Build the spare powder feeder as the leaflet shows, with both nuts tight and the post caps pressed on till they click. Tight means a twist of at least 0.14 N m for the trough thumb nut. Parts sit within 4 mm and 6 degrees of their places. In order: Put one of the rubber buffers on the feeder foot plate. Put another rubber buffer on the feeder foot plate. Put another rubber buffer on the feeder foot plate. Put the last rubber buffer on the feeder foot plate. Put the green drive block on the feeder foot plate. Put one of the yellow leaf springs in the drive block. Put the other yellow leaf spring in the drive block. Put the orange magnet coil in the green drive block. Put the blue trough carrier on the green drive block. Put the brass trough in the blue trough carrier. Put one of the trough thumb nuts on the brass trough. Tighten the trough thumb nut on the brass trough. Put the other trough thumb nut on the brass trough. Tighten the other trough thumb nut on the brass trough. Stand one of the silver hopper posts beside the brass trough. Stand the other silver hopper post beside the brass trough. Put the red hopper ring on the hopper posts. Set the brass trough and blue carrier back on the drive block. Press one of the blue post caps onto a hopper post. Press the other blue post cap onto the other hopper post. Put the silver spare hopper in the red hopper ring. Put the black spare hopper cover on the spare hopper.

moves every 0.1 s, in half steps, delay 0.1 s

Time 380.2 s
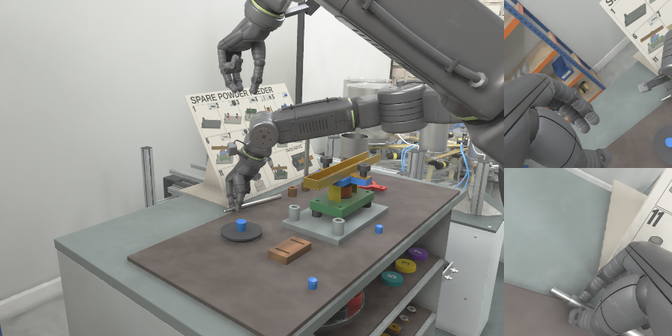C516 R491590485498595468447526581002t513529604i513548605m506538552r491535547l482535542e579528468 L498515438500600500575500434024t513479605i520442605m505442605r492466556l482467550e509473346

R506486498506496505500
R509482495509494508500
R512478492514488513500
R516476489519486515500
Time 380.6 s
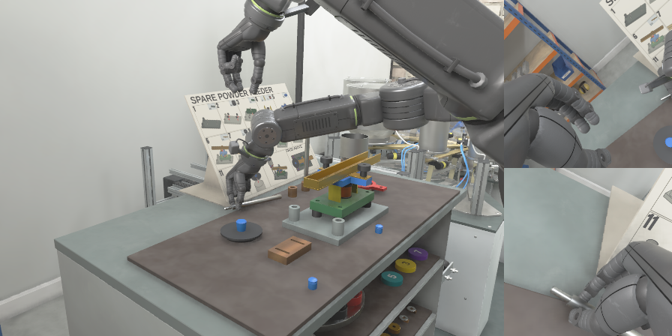C516 R491588485496596473444520580002t513529604i513548605m506538552r491535547l482535542e582526473 L498515438500600500575500434024t513479605i520442605m505442605r492466556l482467550e509473346

R519476486523482520500
R520476484523480522500
R520476484521480521500
R519480486518482518500
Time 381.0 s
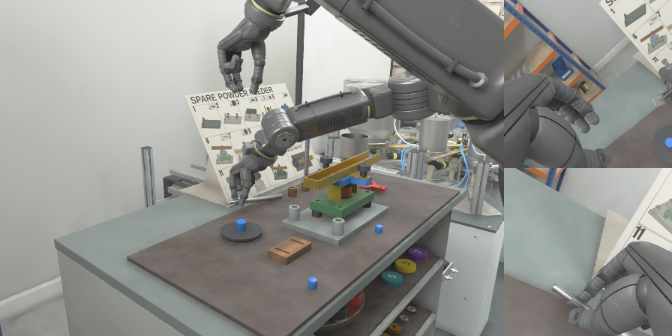C516 R493584483487598485434503575002t513529604i513548605m506538552r491535547l482535542e589523481 L498515438500600500575500434024t513479605i520442605m505442605r492466556l482467550e509473346

R512484492
R509492495506494507500
hold
hold
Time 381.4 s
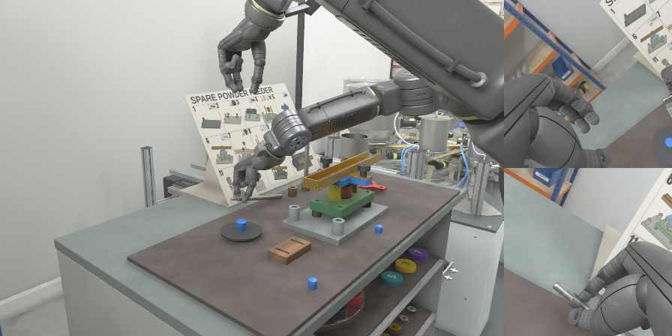C516 R495583482482598489431495572002t513529604i513548605m506538552r491535547l482535542e592522484 L498515438500600500575500434024t513479605i520442605m505442605r492466556l482467550e509473346

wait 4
R501498502
hold
hold
R502498499
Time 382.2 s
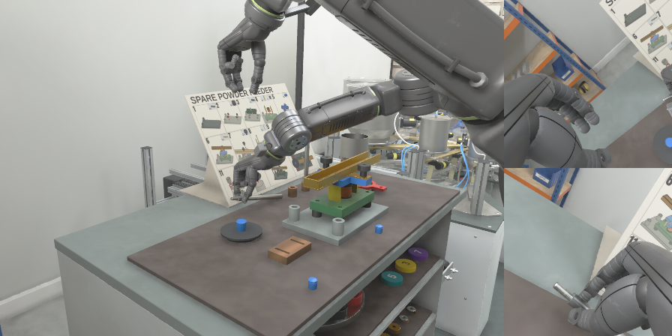C516 R494583483482598489430495572002t513529604i513548605m506538552r491535547l482535542e592522484 L498515438500600500575500434024t513479605i520442605m505442605r492466556l482467550e509473346

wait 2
R504488501501500498500
R507478504
R510468505503500497500
R512464507505500496500
